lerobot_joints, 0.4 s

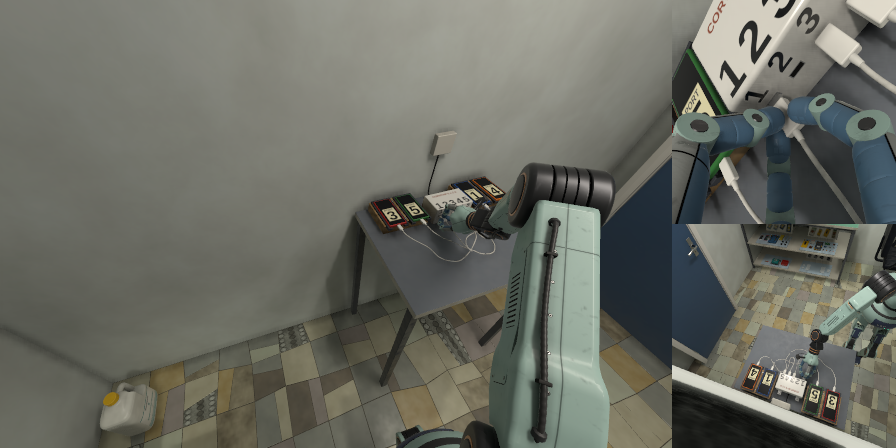R joints 43 54 83 103 33 43, 586 -420 54, 77 -7 -64, -64 -10 -76, 8, tips 0 -8 142, 14 4 146, -13 3 145. Torso joints 280. Base. Camera 49 184 713, 68 -23 -70, -32 -95 0
{"j1.pos": 43.5, "j2.pos": 53.6, "j3.pos": 83.5, "j4.pos": 103.0, "j5.pos": 33.3, "j6.pos": 43.0, "grip.pos": 6, "thumb_x.pos": 0.0, "thumb_y.pos": -8.1, "thumb_z.pos": 142.5, "index_x.pos": 13.5, "index_y.pos": 4.0, "index_z.pos": 145.7, "middle_x.pos": -13.3, "middle_y.pos": 2.7, "middle_z.pos": 144.9, "t1.pos": 279.5, "forward.pos": 0.0, "left.pos": 0.0, "turn_left.pos": 0.0}

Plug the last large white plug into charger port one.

{"j1.pos": 44.0, "j2.pos": 55.3, "j3.pos": 84.9, "j4.pos": 112.9, "j5.pos": 38.3, "j6.pos": 33.4, "grip.pos": 0, "thumb_x.pos": 0.0, "thumb_y.pos": -8.0, "thumb_z.pos": 142.5, "index_x.pos": 2.4, "index_y.pos": 1.5, "index_z.pos": 140.6, "middle_x.pos": -2.3, "middle_y.pos": 1.2, "middle_z.pos": 140.7, "t1.pos": 279.5, "forward.pos": 0.1, "left.pos": -0.1, "turn_left.pos": 0.0}
